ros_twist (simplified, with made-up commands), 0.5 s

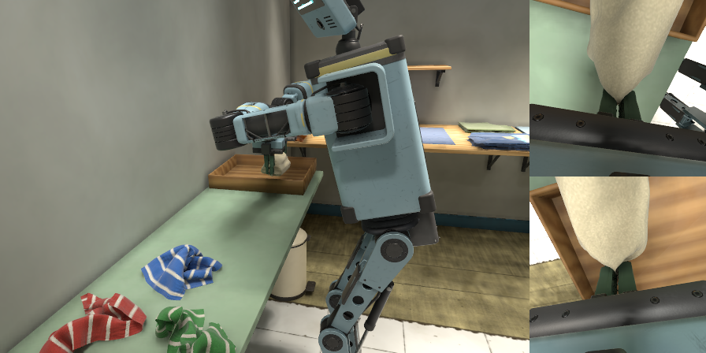R 330 -297 118, 1 6 -100, 100 0 1, 4. L 332 -114 119, 0 -5 -100, -100 0 0, 5. Base. Camera -37 1162 548, 28 -91 -32, -96 -28 -3

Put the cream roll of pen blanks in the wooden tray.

right_twist: {linear: {x: 0.000, y: 0.000, z: 0.000}, angular: {x: 0.00, y: 0.00, z: 0.00}}
right_gripper: {position: 0.000}
left_twist: {linear: {x: 0.000, y: 0.000, z: 0.000}, angular: {x: 0.00, y: 0.00, z: 0.00}}
left_gripper: {position: 0.000}
cmd_vel: {linear: {x: 0.002, y: -0.014}, angular: {z: 0.000}}
